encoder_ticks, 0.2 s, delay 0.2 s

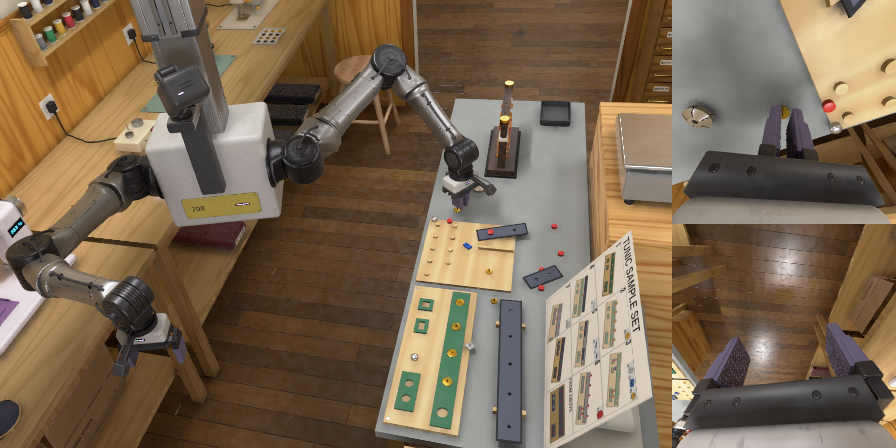R joints 98 21 -87 83 97 -97 62, 576 -71 237, 0 0 -100, 0 -100 0, 94. L joints 68 144 -110 112 96 -54 -3, -39 662 45, 0 0 -100, 56 -83 0, 11. Torso joints 237. Base. Camera 1348 426 1243, -74 -8 -66, 1 99 -12
3166,2291,1055,2988,3151,948,2753,94,2827,3685,795,3320,3140,1439,2014,11,237,0,0,2048

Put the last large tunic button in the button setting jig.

3168,2290,1056,2988,3152,947,2752,94,2798,3669,783,3315,3157,1475,2011,11,235,0,0,2048
